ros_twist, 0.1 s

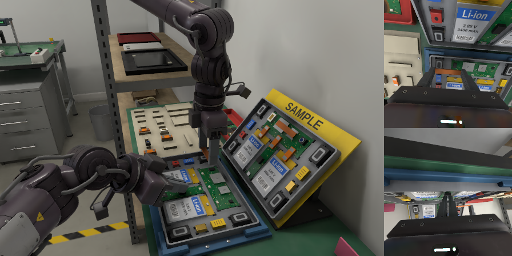R 452 56 23, 77 25 -59, -30 95 1, 2. L 542 136 45, 0 0 -100, 0 -100 0, 65. Base. Camera 358 -368 399, 24 85 -47, 96 -28 0

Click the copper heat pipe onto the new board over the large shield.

right_twist: {linear: {x: 0.000, y: -0.003, z: 0.001}, angular: {x: 0.00, y: 0.00, z: 0.00}}
right_gripper: {position: 0.006}
left_twist: {linear: {x: 0.005, y: -0.169, z: 0.006}, angular: {x: 0.00, y: 0.00, z: 0.00}}
left_gripper: {position: 0.054}
cmd_vel: {linear: {x: 0.000, y: 0.000}, angular: {z: 0.00}}
